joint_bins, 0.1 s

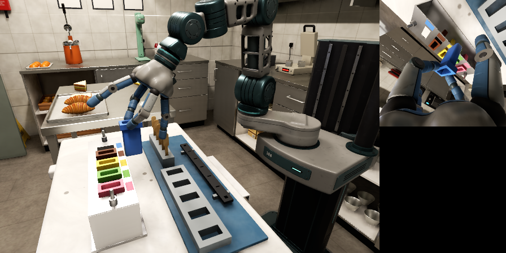R joints 56 -70 2 106 16 38 -81, 625 -107 1076, 57 -9 -81, 16 99 0, 26, tips 0 -22 157, 100 0 155, 0 23 157, -98 0 156. Torso joints 571. Base. Camera 776 420 1297, -48 -77 -41, -85 53 0

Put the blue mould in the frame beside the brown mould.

131 140 135 117 118 131 122 17 128 128 128 128 128 128 128 128 128 128 128 128 128 128 128 128
